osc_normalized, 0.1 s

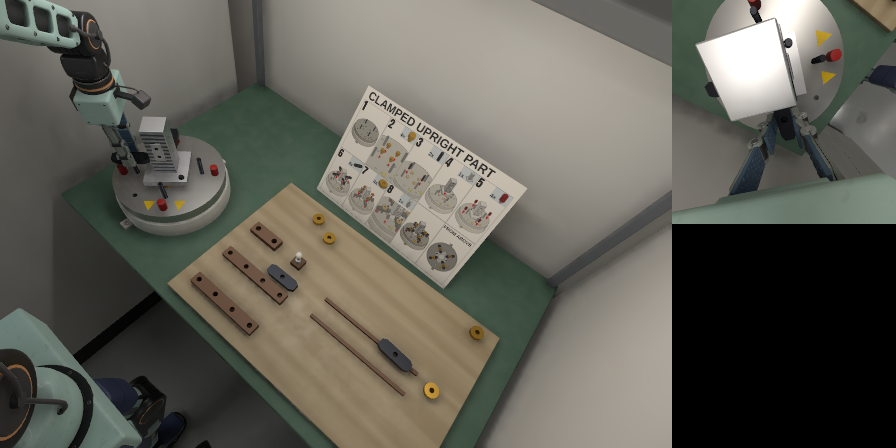R 417 391 143, 0 0 -100, -70 -71 0, 26. Base. Camera 203 -291 821, 48 27 -83, 64 -76 12

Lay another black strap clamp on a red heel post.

[0.000, -0.003, -0.013, 0.000, 0.000, 0.000, 0.99, 0.000, 0.000, 0.000]
